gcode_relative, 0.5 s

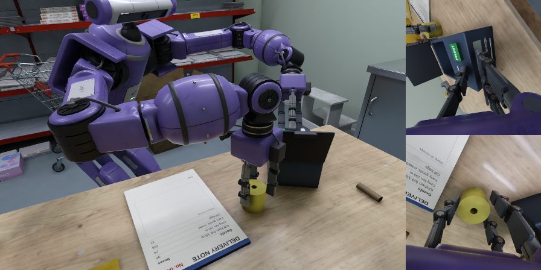R 627 -289 929, 0 0 -100, 36 93 0, 59. L 680 9 970, 15 -69 -71, -15 69 -71, 23. Camera 711 -760 1346, -36 80 -48, 92 38 -5

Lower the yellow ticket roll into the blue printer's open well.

T1 G91 G1 X0.1 Y0.3 Z-0.4 A-0.1 B0.3 C0.0 S41.4
T2 G91 G1 X0.0 Y0.2 Z0.0 A0.0 B0.0 C0.0 S15.1
